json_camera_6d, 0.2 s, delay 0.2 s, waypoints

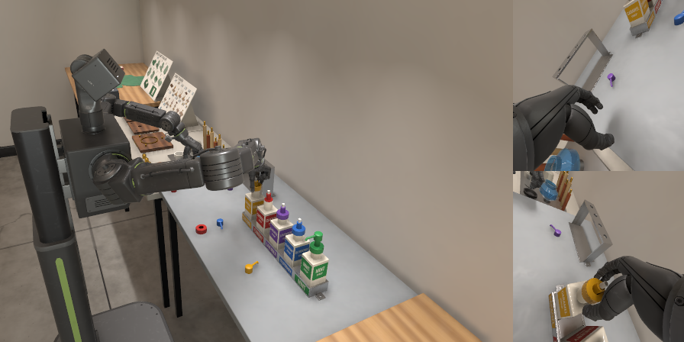R -2 51 1372, -4 90 44, 37 -39 84, 45, tips 13 10 104, 20 68 106, 5 68 105, -8 33 55, -18 33 48. L -268 -38 1677, -4 89 45, -100 -5 1, 45, tips 12 -11 104, 20 -68 105, 5 -68 106, -8 -34 55, -18 -33 50. Base. Camera 829, 4 -89 -45
{"right": {"position": [-0.002, 0.051, 1.372], "rotation": [-0.929, -0.191, 0.316, 0.367, -0.394, 0.843], "gripper": 0.045, "thumb": [0.013, 0.010, 0.104], "index": [0.020, 0.068, 0.106], "middle": [0.005, 0.068, 0.105], "ring": [-0.008, 0.033, 0.055], "little": [-0.018, 0.033, 0.048]}, "left": {"position": [-0.268, -0.038, 1.677], "rotation": [-0.032, 0.451, -0.892, -0.999, -0.050, 0.010], "gripper": 0.045, "thumb": [0.012, -0.011, 0.104], "index": [0.020, -0.068, 0.105], "middle": [0.005, -0.068, 0.106], "ring": [-0.008, -0.034, 0.055], "little": [-0.018, -0.033, 0.050]}, "base": [0.000, 0.000, 0.000]}

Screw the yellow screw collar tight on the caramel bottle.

{"right": {"position": [0.001, 0.051, 1.374], "rotation": [-0.984, 0.046, -0.169, -0.172, -0.452, 0.876], "gripper": 0.046, "thumb": [0.013, 0.010, 0.104], "index": [0.020, 0.068, 0.105], "middle": [0.005, 0.068, 0.105], "ring": [-0.008, 0.034, 0.056], "little": [-0.018, 0.033, 0.047]}, "left": {"position": [-0.268, -0.038, 1.677], "rotation": [-0.032, 0.452, -0.891, -0.999, -0.050, 0.010], "gripper": 0.045, "thumb": [0.012, -0.010, 0.104], "index": [0.020, -0.068, 0.105], "middle": [0.005, -0.068, 0.106], "ring": [-0.008, -0.034, 0.055], "little": [-0.018, -0.033, 0.049]}, "base": [0.000, 0.000, 0.000]}
